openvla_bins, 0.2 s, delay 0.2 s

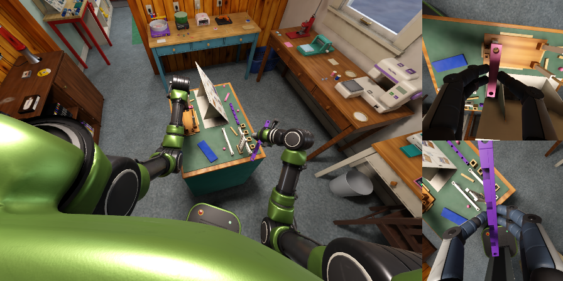R 243 -1 724, 7 13 99, 92 38 -12, 11, tips 0 -15 146, 12 13 147, -12 13 147. L -160 -200 899, -1 51 86, -26 -83 49, 11, tips 0 16 145, 12 -13 146, -12 -13 146. Base. Camera 934, 0 -49 -87

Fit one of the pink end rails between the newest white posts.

128 128 128 128 128 128 0 128 128 128 128 128 128 128 128 128 128 130 131 128 128 128 0 128 128 128 128 128 128 128 128 128 128 128 128
